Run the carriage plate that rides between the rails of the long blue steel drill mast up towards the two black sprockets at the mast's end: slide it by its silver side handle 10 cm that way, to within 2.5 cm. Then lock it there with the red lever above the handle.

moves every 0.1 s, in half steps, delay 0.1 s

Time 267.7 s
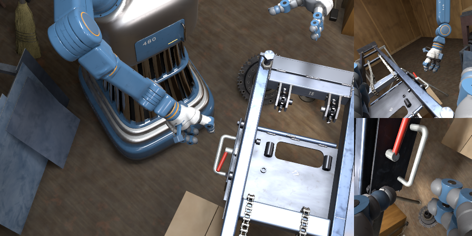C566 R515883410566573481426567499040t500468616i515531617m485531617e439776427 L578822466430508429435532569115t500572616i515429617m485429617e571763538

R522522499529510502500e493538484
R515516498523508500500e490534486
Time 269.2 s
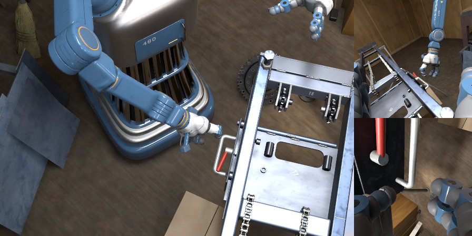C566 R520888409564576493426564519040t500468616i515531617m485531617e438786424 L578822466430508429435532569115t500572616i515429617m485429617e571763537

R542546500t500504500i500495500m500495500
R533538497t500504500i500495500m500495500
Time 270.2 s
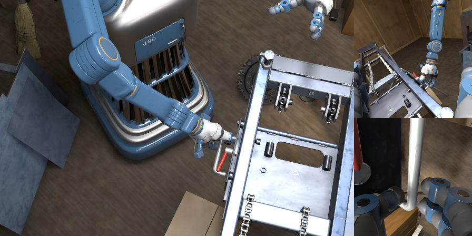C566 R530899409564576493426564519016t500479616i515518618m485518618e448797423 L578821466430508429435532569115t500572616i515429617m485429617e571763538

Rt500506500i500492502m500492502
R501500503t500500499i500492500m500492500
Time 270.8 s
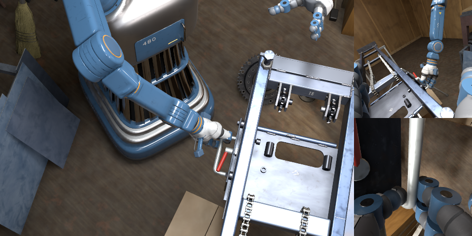C566 R530899410564576492426564519005t500482616i516510620m485509620e451795424 L578822466430509429435532569115t500572616i515429617m485429617e571763538

R516498576t500523483
R515498578t500521484m501482487e569466540
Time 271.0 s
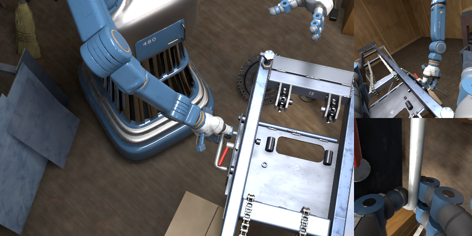C566 R532899416565576492426565520002t500485615i516510620m484509619e457792426 L578822466430508429435532569115t500572616i515429617m485429617e571763538

R515498575i499481487e572466547
R510498567t500520485m502482488e566474545
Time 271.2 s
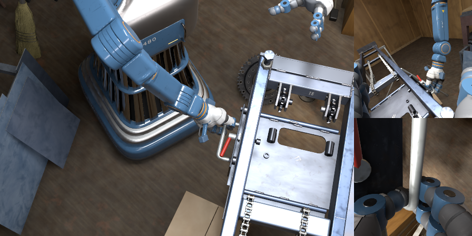C566 R534899423565576492426565520001t500486615i516510619m483509619e464789430 L578822466430508429435532569115t500572616i515429617m485429617e571763538

R507498554e548482537
R504498540e534486528
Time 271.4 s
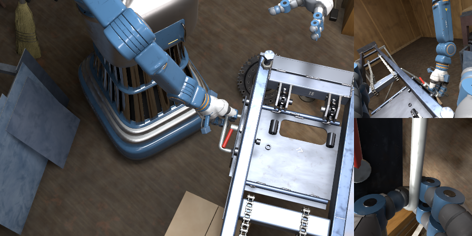C566 R536899430565576492426565520001t500486615i516510619m483509619e471786435 L578822466430508429435532569115t500572616i515429617m485429617e571763538

R499498525e518492516
Re507496507
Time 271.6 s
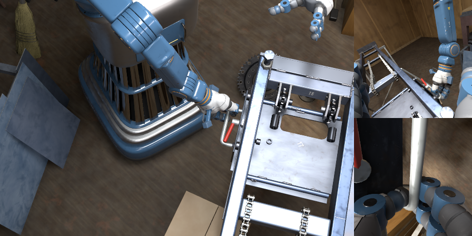C566 R537899433565576492426565520001t500486615i516510619m483509619e474785438 L578822466430508429435532569115t500572616i515429617m485429617e571763538

Ri498481486m503482487
hold
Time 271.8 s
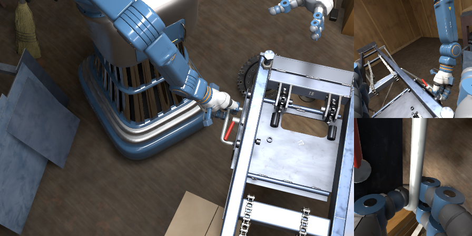C566 R537899434565576492426565520001t500486615i516510619m483509619e475785439 L578822466430508429435532569115t500572616i515429617m485429617e571763538

Rt500515489i499485490m502486491
R492496505t500506497i500494497m501495497
R491494504t500499500i500501499m500501499
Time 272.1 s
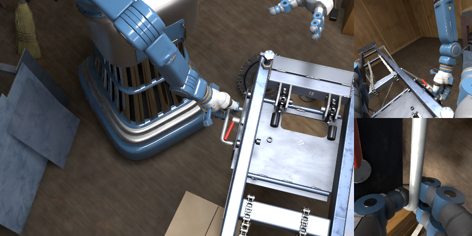C566 R537899434565576492426565519001t500486615i516510619m483509619e475785439 L578822466430508429435532569115t500572616i515429617m485429617e571763538

R490494505t500499500i500502498m500504499
R488490504t500499499i500504498m500503497
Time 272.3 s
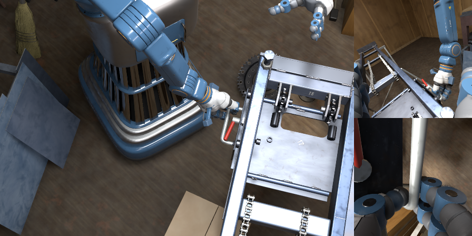C566 R537899434564576493426564519005t500484616i516512620m483510619e475785439 L578822466430508429435532569115t500572616i515429617m485429617e571763538

R478476501499498494500t500499499i500502498m501505499
R465462495497498489500t500496498i500507498m501508499
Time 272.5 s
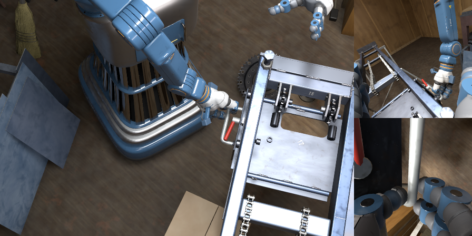C566 R536898434565576493426565519008t500482616i516514619m483512617e475784439 L578821466430508429435532569115t500572616i515429617m485429617e571763538

R455452477497498482500t500489500i500513499m501513500
R449450457499496476500t500486501i500515500m501515500
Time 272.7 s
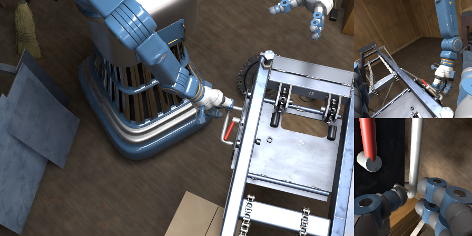C566 R531893433568572492429569518013t500480615i516516617m483515617e470781437 L578821466430508429435532569115t500572616i515429617m485429617e571763538

R451454435497494470500t500490501
R460464421497494467500m501509500
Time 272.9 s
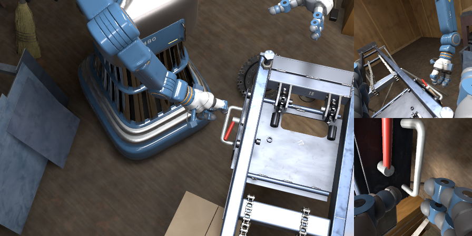C566 R526888428575565493436575516029t500472616i516524617m484523617e461779433 L578821466430508429435532569115t500572616i515429617m485429617e571763538

R472476424497494467500
R485488437495494471500
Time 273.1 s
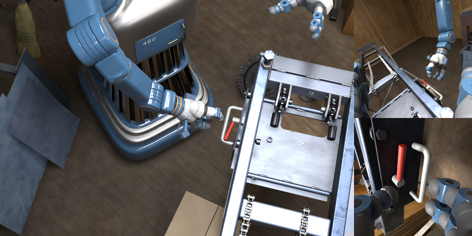C566 R522884419583556494446583514037t500469616i516528617m484528617e449782427 L578821466430508429435532569115t500572616i515429617m485429617e571763538

R499498460497494475500
R508502479498496480500
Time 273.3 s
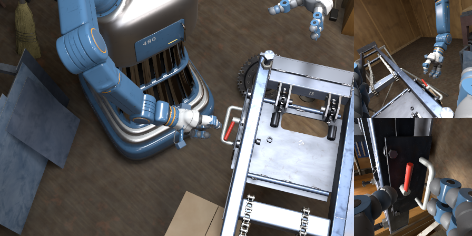C566 R521883412588547495454588511038t500469616i516529617m485530617e442787424 L578821466430508429435532569115t500572616i515429617m485429617e571763538

R505502491
R501500498499500497500
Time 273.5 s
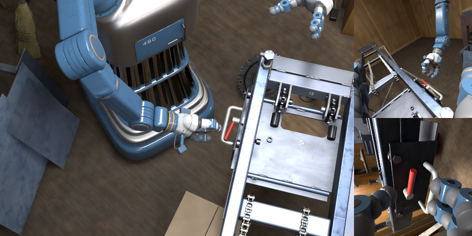C566 R522884411591541496460591511039t500469616i516529617m485530617e440791422 L578821466430508429435532569115t500572616i515429617m485429617e571763538

hold
hold
hold
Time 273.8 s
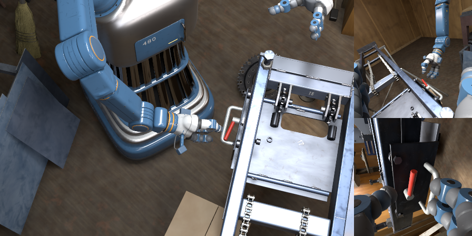C566 R522884411591540496460591511039t500469616i516529617m485530617e440792422 L578821466430508429435532569115t500572616i515429617m485429617e571763538

hold
hold
R501498498
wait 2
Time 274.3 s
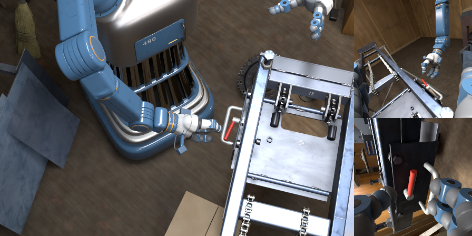C566 R522884411591540496460591511039t500469616i516529617m485530617e440792422 L578821466430508429435532569115t500572616i515429617m485429617e571763538

hold
R521508501t500506500i500494500m500495501
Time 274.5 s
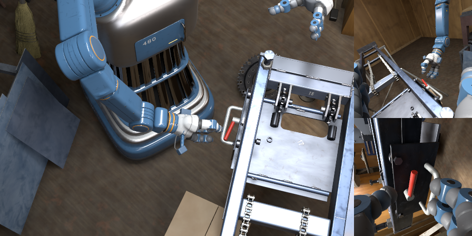C566 R522884411591540496460591511039t500469616i516529617m485530617e440792422 L578821466430508429435532569115t500572616i515429617m485429617e571763538

R539518501t500512500i500489500m500490501
R545520500t500513500i500488500m500488500
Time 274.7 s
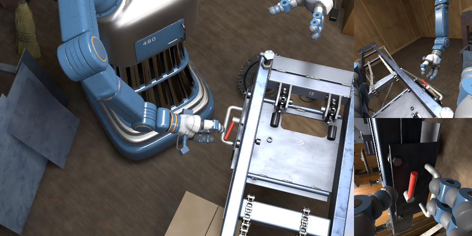C566 R525885411591540496460591511034t500471616i516527618m485529618e442793422 L578821466430508429435532569115t500572616i515429617m485429617e571763538

R540516499i500489500m500487500
R531510500t500506497i500494497m500493497
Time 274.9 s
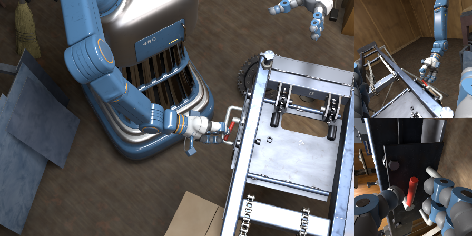C566 R530887410591540496460591511020t500479616i516521618m485522618e445796422 L578822466430508429435532569115t500572616i515429617m485429617e571763538

R520506498t500503499i500497499m500497499
R510504499t500503499i500497499m500497499
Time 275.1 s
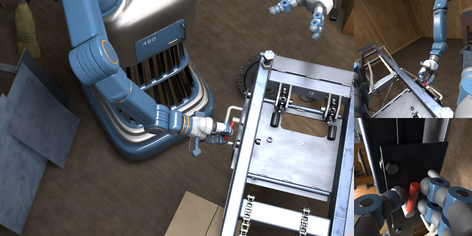C566 R533888410591540496460591511012t500482615i516517617m485517617e447798422 L578821466430508429435532569115t500572616i515429617m485429617e571763538

Rt500510495i500492496m500491496
Rt500500501i500499500m500499500
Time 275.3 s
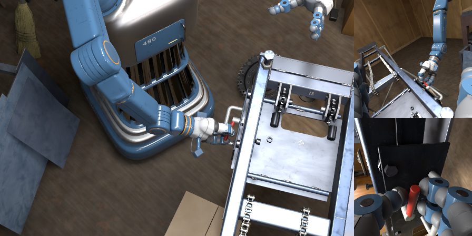C566 R534889410591540496460591511010t500484615i516516617m485516617e448799423 L578821466430508429435532569115t500572616i515429617m485429617e571763538

R497498501498500499500t500505497i500496498m500496498
R497494501488498500500t500510494i500493496m500493496
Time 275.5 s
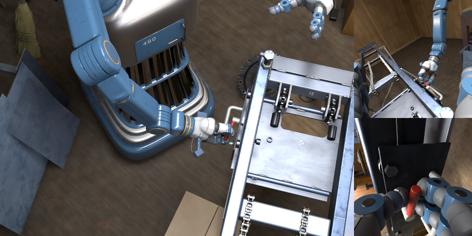C566 R534889410591540496460591511007t500485615i516514616m485514616e448799423 L578821466430508429435532569115t500572616i515429617m485429617e571763538

R499488502479496499500t500510493
R498480503472496499500t500509494i500491495
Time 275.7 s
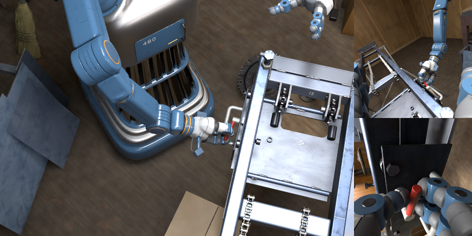C566 R534888410591540495460592505005t500486614i516515616m485513616e448798423 L578822466430508429435532569115t500572616i515429617m485429617e571763538

R500474504465494500500t500507495
R500470507461492499500t500506496i500488493
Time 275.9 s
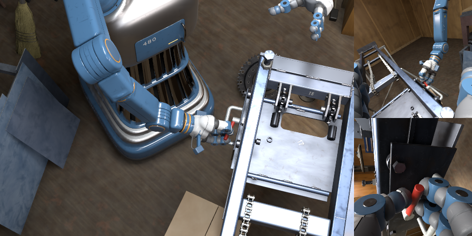C566 R534887411592539492460592495004t500488613i516516617m484514616e449797423 L578822466430508429435532569115t500572616i515429617m485429617e571763538

R502472508461492499500t500505497m501492496
R503474511461492502500t500505497i499488493m500491495
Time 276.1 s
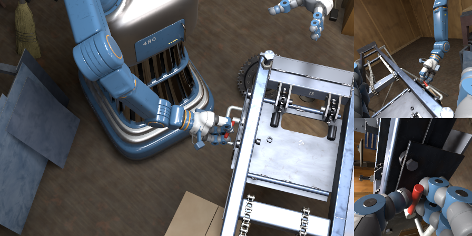C566 R534884411592538489461590480004t500488612i516516617m484514616e450795424 L578822466430508429435532569115t500572616i515429617m485429617e571763538

R503470514461492502500
R502472515461490502500
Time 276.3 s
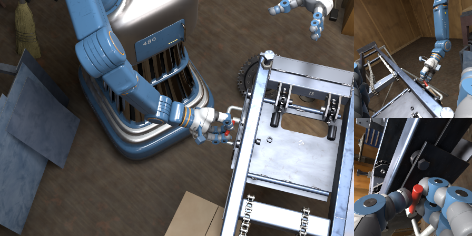C566 R534882412592537486460585466004t500488613i516515617m484515617e452792425 L578822466430508429435532569115t500572616i515429617m485429617e571763538

R504474517463488503500
R506476518463488503500t500504498m501490494
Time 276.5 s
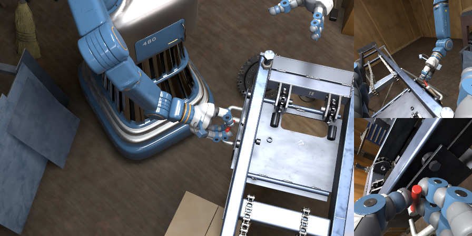C566 R534880413592536485461579453004t500489612i515515616m484515617e454789426 L578822466430508429435532569115t500572616i515429617m485429617e571763538

R506478520463490503500m502490494
R507478523462488505500
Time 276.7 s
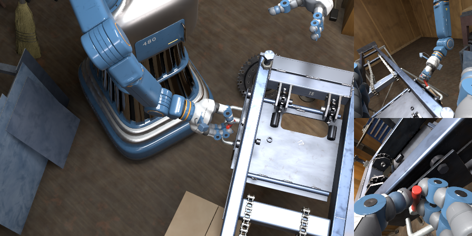C566 R534879415592536483462571441004t500489612i515515616m483515617e456787428 L578822466430508429435532569115t500572616i515429617m485429617e571763538

R509480524462488505500t500503499m502491495
R509482527464488506500t500502499i500490494
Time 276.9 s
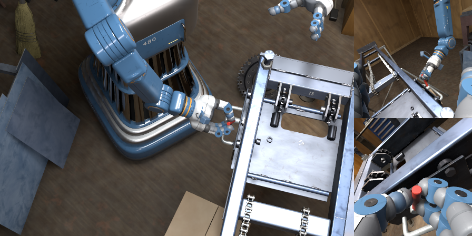C566 R534877417592536482463561430003t500489613i515515617m483515616e458785429 L578822466430508429435532569115t500572616i515429617m485429617e571763538

R508484529465486507500m503492495
R510484530464486508500t500501499
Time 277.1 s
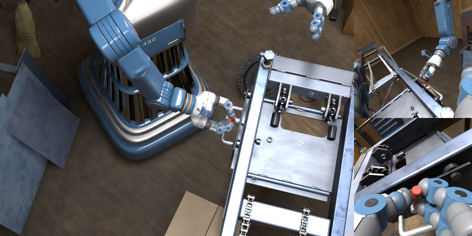C566 R535876418591536481464550421004t500489613i515515617m483515617e461783431 L578822466430509429435532569115t500572616i515429617m485429617e571763538

R511488532464488508500t499500500i501490494m503492495
R511490532470488507500t500499501i501490495
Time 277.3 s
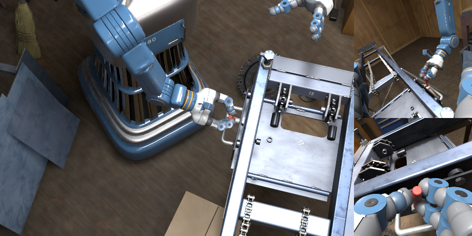C566 R535875420591537480466538414004t500489613i515516617m483516617e464781433 L578822466430509429435532569115t500572616i515429617m485429617e571763538

R510492530474488508500m504491495
R509494527480490506500t500502498i500493496m502492496
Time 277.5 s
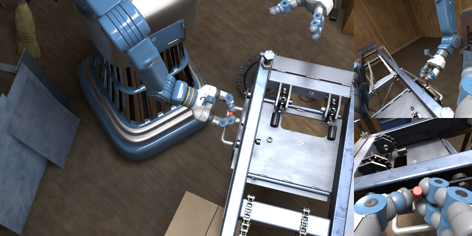C566 R536875422590537479468527409005t500489613i516516617m483517617e467780436 L578822466430509429435532569115t500572616i515429617m485429617e571763538

R510498525485492502500i499492496m502492496
R510498522493494500500t500502498m502492496
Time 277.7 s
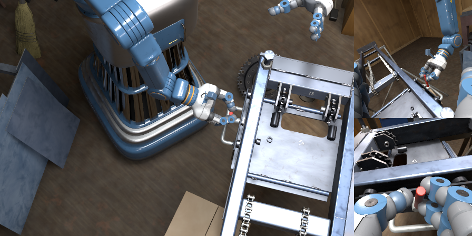C566 R536875423590538478469519407006t500489612i516519618m482518618e469779437 L578822466430509429435532569115t500572616i515429617m485429617e571763538

hold
Rt500503499i499487494m503489495
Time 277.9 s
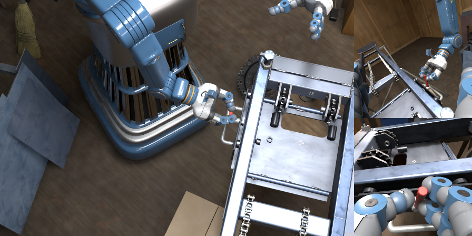C566 R536875423590538478470517406006t500491611i516520619m482518618e470779438 L578822466430509429435532569115t500572616i515429617m485429617e571763538

Rt500503498i499486493m503488494
Rt500502499m502489494
R505498510t500489505i499499498m502501499
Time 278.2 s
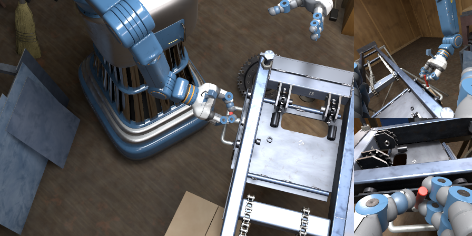C566 R536875423590538478470517406004t500492611i516520619m482518618e470779438 L578822466430509429435532569115t500572616i515429617m485429617e571763538

R501498503t500464509i499523502m502524503
R485490505t500450506i499534501m502536502
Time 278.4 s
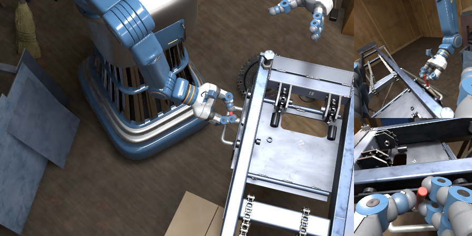C566 R536875423590538478470517406005t500491611i516520619m482518617e470779438 L578822466430509429435532569115t500572616i515429617m485429617e571763538

R466482505t500458502i499538498m502540499
R447472510t500472497i500526497m502527497
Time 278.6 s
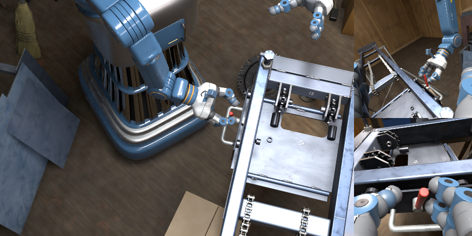C566 R535874424590537480472517406045t500466619i516534621m483534620e469778438 L578821466430508429435532569115t500572616i515429617m485429617e571763538

R438460513
R437448515t500493498i500507498
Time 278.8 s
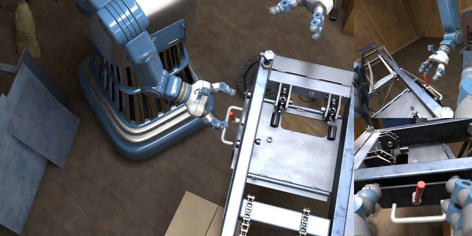C566 R529871424590537479471517406086t500445618i515554619m484554619e465775437 L578822466430508429435532569115t500572616i515429617m485429617e571763538

R441442515
R453446511
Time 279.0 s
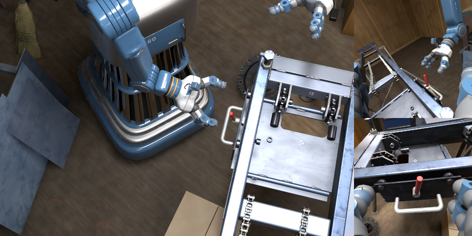C566 R522865426590538480471517406097t500440616i515559618m485559618e460769438 L578821466430508429435532569115t500572616i515429617m485429617e571763538

R466454509
R481474505
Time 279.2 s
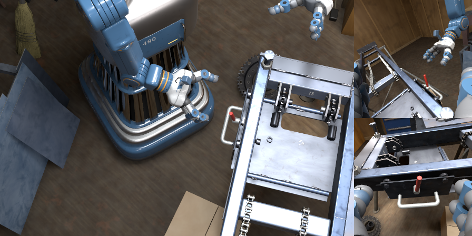C566 R517859427590537480471517406099t500439616i515560618m485560618e455763440 L578821466430508429435532569115t500572616i515429617m485429617e571763538

hold
hold
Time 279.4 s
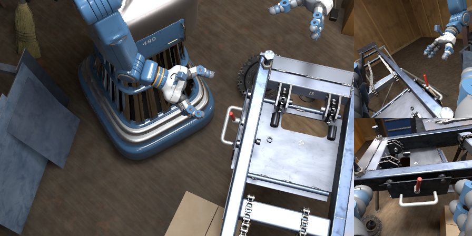C566 R515856428590537480472517406099t500438616i515560618m485560618e452759441 L578821466430508429435532569115t500572616i515429617m485429617e571763538

hold
R500498500
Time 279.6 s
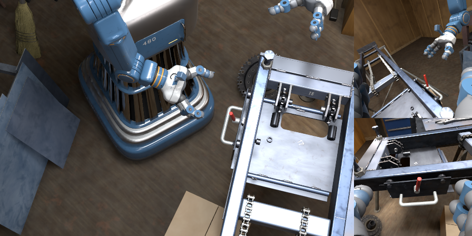C566 R515856428590538480472518406100t500438616i515561618m485560618e452759441 L578822466430508429435532569115t500572616i515429617m485429617e571763538

hold
hold
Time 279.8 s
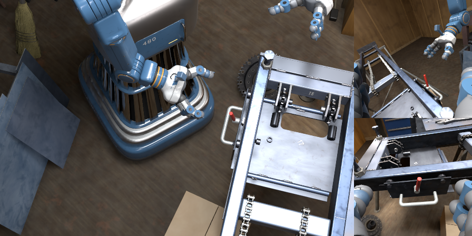C566 R515856428590538480472518406100t500438616i515561618m485560618e452759441 L578821466430508429435532569115t500572616i515429617m485429617e571763538

hold
hold
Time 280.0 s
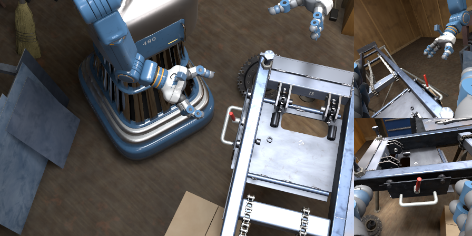C566 R515856428590538480472518406100t500438616i515561618m485560618e452759441 L578821466430508429435532569115t500572616i515429617m485429617e571763538

hold
hold
